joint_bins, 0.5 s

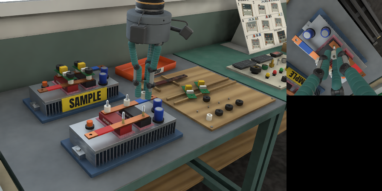R joints 24 38 31 104 -14 53 -76, 379 -385 156, 0 1 -100, 0 100 1, 15. Torso joints 803. Camera 829 139 494, -58 -68 -45, -78 63 6

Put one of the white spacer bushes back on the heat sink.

124 133 144 134 136 102 134 23 128
